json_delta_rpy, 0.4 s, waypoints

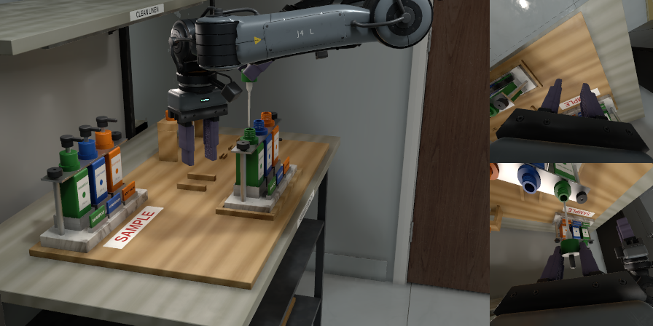R 240 43 311, 60 38 -71, -54 84 0, 32. L 262 273 201, 0 0 -100, 62 79 0, 37. Base. Camera -142 1289 580, 28 -90 -34, -95 -30 0

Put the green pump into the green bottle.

{"right": {"position": {"x": -0.1, "y": 0.4, "z": -62.6}, "grip": 0.00}, "left": {"position": {"x": 0.2, "y": -0.3, "z": 0.0}}, "base": {"forward": -0.1, "left": 0.0, "turn_left": 0.0}}
